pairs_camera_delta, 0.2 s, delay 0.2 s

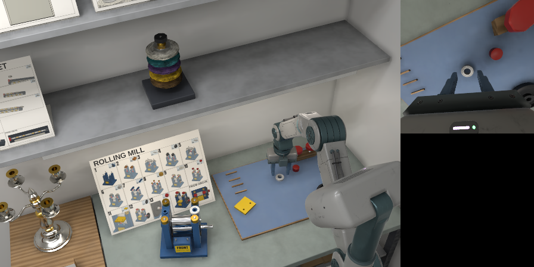R 322 154 1814, 6 73 68, 100 -6 -2, 47. Base. Camera 1417, -6 -73 -68

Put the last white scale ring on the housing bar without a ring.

position x=+1 y=+19 z=+18 rotation rx=+0.5 ry=-0.1 rz=+0.1 | base forward=+0 left=+0 turn_left=+0.0
